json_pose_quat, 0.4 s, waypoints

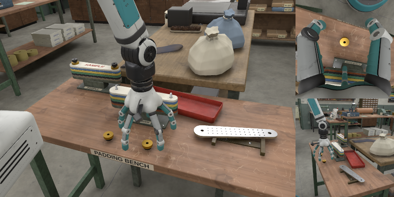R 417 -245 870, 0 0 -100, 78 62 0, 150, tips 0 -80 147, 81 -26 147, 50 68 147, -50 68 147, -80 -26 147. Base. Camera -136 -369 1333, 83 17 -53, 16 -99 -6
{"arm": {"position": [0.417, -0.245, 0.870], "rotation": [0.001, -0.434, -0.901, 0.002], "gripper": 0.150, "thumb": [0.000, -0.080, 0.147], "index": [0.081, -0.026, 0.147], "middle": [0.050, 0.068, 0.147], "ring": [-0.050, 0.068, 0.147], "little": [-0.080, -0.026, 0.147]}, "base": [0.000, 0.000, 0.000]}

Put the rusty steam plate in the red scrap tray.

{"arm": {"position": [0.436, -0.241, 0.924], "rotation": [0.000, -0.561, -0.828, 0.001], "gripper": 0.123, "thumb": [0.000, -0.071, 0.147], "index": [0.065, -0.021, 0.147], "middle": [0.039, 0.055, 0.147], "ring": [-0.040, 0.054, 0.147], "little": [-0.064, -0.021, 0.147]}, "base": [-0.001, 0.000, 0.000]}
